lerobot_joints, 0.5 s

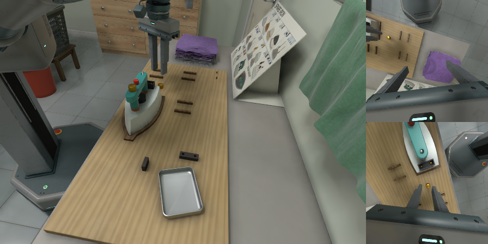R joints -53 133 60 119 111 -78 27, 510 -254 107, -1 0 -100, -60 80 0, 33. L joints 119 5 -99 62 -62 98 -124, 661 -14 263, 0 0 -100, 0 100 0, 128. Torso joints 540. Base. Camera 394 -882 448, 24 69 -68, 96 -28 6
{"right_j1.pos": -53.1, "right_j2.pos": 133.0, "right_j3.pos": 60.0, "right_j4.pos": 119.1, "right_j5.pos": 110.8, "right_j6.pos": -77.8, "right_j7.pos": 26.6, "right_grip.pos": 26, "left_j1.pos": 119.2, "left_j2.pos": 5.2, "left_j3.pos": -99.3, "left_j4.pos": 61.7, "left_j5.pos": -61.5, "left_j6.pos": 98.3, "left_j7.pos": -123.8, "left_grip.pos": 100, "t1.pos": 539.9, "forward.pos": 0.0, "left.pos": 0.0, "turn_left.pos": 0.0}

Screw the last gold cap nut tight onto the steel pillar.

{"right_j1.pos": -56.4, "right_j2.pos": 135.4, "right_j3.pos": 56.0, "right_j4.pos": 119.9, "right_j5.pos": 106.4, "right_j6.pos": -71.2, "right_j7.pos": 17.0, "right_grip.pos": 26, "left_j1.pos": 119.2, "left_j2.pos": 5.2, "left_j3.pos": -99.3, "left_j4.pos": 61.7, "left_j5.pos": -61.5, "left_j6.pos": 98.3, "left_j7.pos": -123.7, "left_grip.pos": 100, "t1.pos": 539.8, "forward.pos": 0.0, "left.pos": 0.1, "turn_left.pos": 0.0}
